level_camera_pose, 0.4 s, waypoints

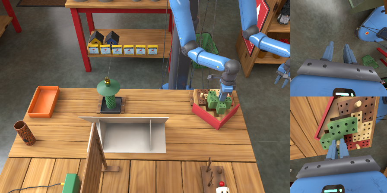R 417 1046 895, 0 100 0, 5 0 100, 13. L 806 1089 1040, 0 100 0, -70 0 72, 34. Base. Camera 1201, 0 76 65, 100 0 0
R604762474500600500505500600013 L701772510500600500430500572034 B500500500

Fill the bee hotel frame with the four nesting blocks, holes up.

R603762474500600500505500600000
